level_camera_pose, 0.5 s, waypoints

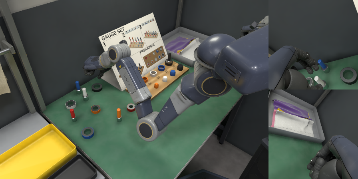R 571 570 1031, -3 100 8, -31 -9 94, 0, tips 21 44 80, 17 48 124, 6 43 74, -10 40 66, -22 39 60. L -182 607 815, -14 97 20, 90 21 -39, 28, tips 15 -25 124, 24 -68 125, 7 -68 125, -10 -40 66, -21 -39 60. Base. Camera 1602, 0 65 76, 100 0 0
R643643508497600508469491594000t500500500i500500500m500500500r500500500l500500500 L454652454486597520590521461028t500500500i500500500m500500500r500500500l500500500 B500500500

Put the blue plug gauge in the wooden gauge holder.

Rt500500501l499500501 L434661460482596519594523474028i500501500l501500499
